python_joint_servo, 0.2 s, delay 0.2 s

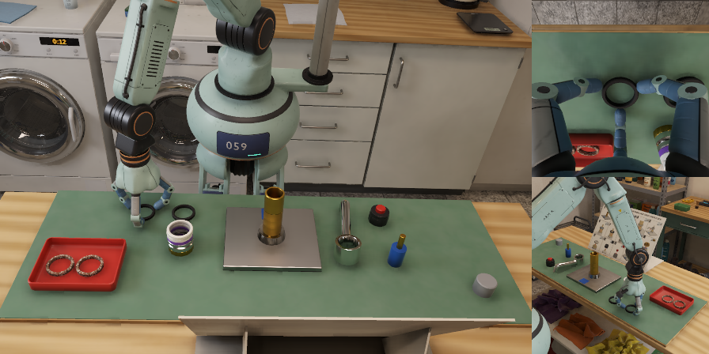R joints 29 34 116 8 25 -97, 362 -221 16, -1 0 -100, 50 87 -1, 52, tips 0 -36 136, 29 17 135, -29 17 135. Torso joints 280. Base. Camera 1176 -7 764, -79 5 -62, 3 100 5
arm.servo_j([0.514, 0.588, 2.016, 0.142, 0.432, -1.689])
arm.gripper.move(0.052)
arm.move_thumb(0.000, -0.036, 0.136)
arm.move_index(0.029, 0.017, 0.135)
arm.move_middle(-0.029, 0.017, 0.135)
torso.move(0.280)
base.move(0.000, 0.000, 0.000)

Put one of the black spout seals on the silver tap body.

arm.servo_j([0.513, 0.612, 2.010, 0.154, 0.418, -1.700])
arm.gripper.move(0.049)
arm.move_thumb(0.000, -0.032, 0.133)
arm.move_index(0.028, 0.017, 0.134)
arm.move_middle(-0.028, 0.016, 0.134)
